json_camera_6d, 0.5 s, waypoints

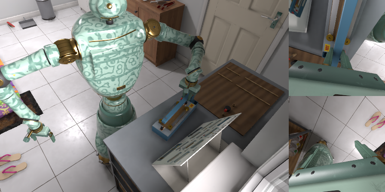R -629 274 1239, -3 68 73, -100 -8 3, 110. L 255 9 1193, -3 68 73, -76 -49 42, 24. Base. Camera 1798, 3 -68 -73
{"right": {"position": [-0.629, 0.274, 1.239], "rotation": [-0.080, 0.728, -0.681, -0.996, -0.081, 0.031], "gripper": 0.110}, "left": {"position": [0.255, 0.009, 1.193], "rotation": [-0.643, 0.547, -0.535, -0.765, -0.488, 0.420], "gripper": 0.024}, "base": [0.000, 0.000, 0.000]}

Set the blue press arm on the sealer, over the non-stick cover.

{"right": {"position": [-0.629, 0.274, 1.239], "rotation": [-0.080, 0.728, -0.681, -0.996, -0.080, 0.031], "gripper": 0.110}, "left": {"position": [0.254, 0.019, 1.201], "rotation": [-0.643, 0.542, -0.542, -0.765, -0.489, 0.418], "gripper": 0.000}, "base": [0.000, 0.000, 0.000]}
